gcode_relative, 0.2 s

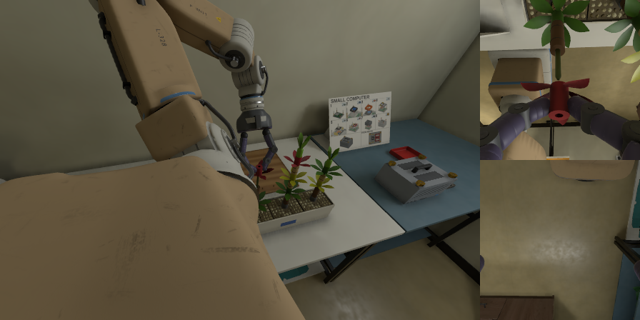R 366 -182 307, 0 0 -100, 0 100 0, 126, tips 0 -74 146, 0 74 147. L 165 405 299, 2 -50 -86, 100 4 0, 11, tips 0 13 145, 0 -14 146. Base. Head 77 40. Camera 38 84 616, 17 74 -65, 97 -23 0

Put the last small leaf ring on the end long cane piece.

T2 G91 G1 X-0.1 Y0.7 Z-5.1 A0.0 B0.0 C0.0 S0.0
